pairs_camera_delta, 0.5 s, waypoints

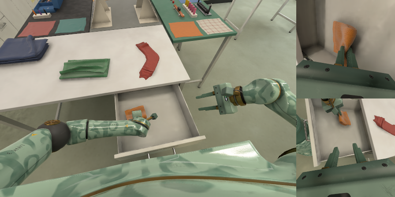R 229 20 521, -62 20 76, -17 -98 12, 41. L -67 116 705, -15 -2 99, 14 99 4, 9. Base. Head -10 58. Camera 1410, 0 -53 -85

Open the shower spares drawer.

R: position x=+0 y=+0 z=+0 | L: position x=+4 y=+34 z=+14 rotation rx=+8.0 ry=-1.2 rz=+1.3 grip=-4
